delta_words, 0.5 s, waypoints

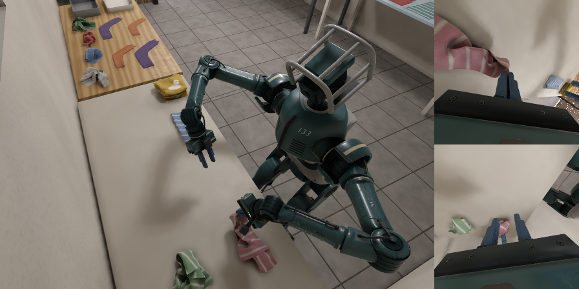R -24 843 610, 31 89 -34, 68 4 73, 32. L 95 900 420, -37 87 33, -54 -49 69, 2. Base. Camera 1879, 1 77 64, 100 -1 0

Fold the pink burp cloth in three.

R left 5 up 2 tipnear 7 cw 9 tipright 9 L left 5 up 36 away 4 tipnear 8 ccw 5 tipright 2 close 2
